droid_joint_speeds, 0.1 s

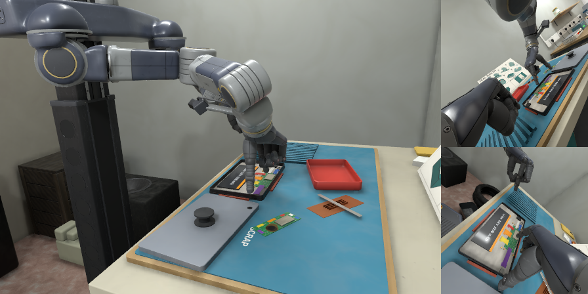R joints -37 85 95 80 -58 -109 -130, 497 -119 885, 0 0 -100, 1 100 0, 72, tips 15 -12 123, 15 105 124, 6 44 74, -10 40 66, -21 39 59. L joints 85 64 -124 133 -14 -25 65, 404 88 925, 50 -35 -79, -64 45 -61, 0, tips 21 -44 80, 17 -47 124, 6 -44 75, -10 -40 66, -22 -39 60. Torso joints 527. Base. Camera 683 -716 1140, -40 87 -28, 91 40 -5

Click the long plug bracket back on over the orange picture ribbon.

[0.27, 0.24, 0.22, -0.36, -0.09, 0.45, 0.49, 0.50, 0.000, 0.046, -0.008, 0.004, -0.026, -0.031, 0.000, 0.000, 0.000, 0.000, 0.000, 0.000, 0.000, 0.000, 0.000, -0.05, 0.06, 0.06, 0.04, 0.07, -0.04, 0.02, 1.00, 0.000, 0.000, 0.000, 0.000, 0.000, 0.000, 0.000, 0.000, 0.000, 0.000, 0.000, 0.000, 0.000, 0.000, 0.000, -0.017, 0.000, 0.000, 0.00]
